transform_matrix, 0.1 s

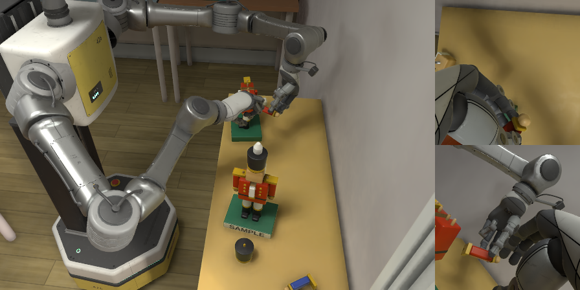R 600 13 200, 35 42 -84, 61 58 54, 38, tips 14 24 134, 26 78 135, 7 78 135, -11 43 71. L 668 101 164, -50 -50 -71, -36 -63 69, 14, tips 16 -35 134, 25 -64 136, 7 -65 135, -11 -47 60. Base. Camera 689 -835 899, -16 70 -70, 98 21 -1
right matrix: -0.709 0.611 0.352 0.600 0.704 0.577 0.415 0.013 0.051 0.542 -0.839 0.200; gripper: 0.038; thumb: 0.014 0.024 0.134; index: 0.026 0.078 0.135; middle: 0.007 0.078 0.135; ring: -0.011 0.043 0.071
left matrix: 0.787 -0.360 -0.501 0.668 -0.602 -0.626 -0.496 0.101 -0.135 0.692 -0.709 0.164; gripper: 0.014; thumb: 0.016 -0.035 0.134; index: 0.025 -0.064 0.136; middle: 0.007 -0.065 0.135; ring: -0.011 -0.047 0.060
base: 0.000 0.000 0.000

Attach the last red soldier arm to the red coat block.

right matrix: -0.783 0.470 0.407 0.599 0.621 0.618 0.483 0.032 -0.025 0.631 -0.775 0.203; gripper: 0.037
left matrix: 0.803 -0.293 -0.518 0.666 -0.576 -0.602 -0.553 0.086 -0.150 0.743 -0.652 0.170; gripper: 0.000; thumb: 0.016 -0.047 0.131; index: 0.024 -0.057 0.133; middle: 0.007 -0.059 0.133; ring: -0.011 -0.046 0.060
